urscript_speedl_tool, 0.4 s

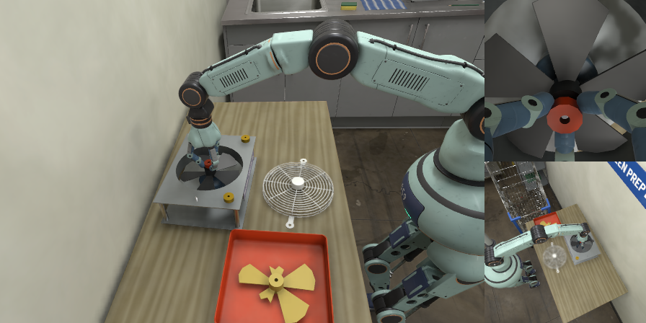R -148 649 748, 0 100 0, 100 0 4, 24, tips 0 -19 146, 17 10 146, -17 9 146. Base. Camera 1563, -5 65 75, 100 7 0

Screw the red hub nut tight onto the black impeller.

speedl(in_tool([0.000, 0.000, 0.000, 0.00, -0.01, 0.09]), a=5)
rq_move(212)
set_thumb([0.000, -0.023, 0.006])
set_index([0.025, 0.016, 0.010])
set_middle([-0.023, 0.019, 0.010])
set_base([0.000, 0.000, 0.000])
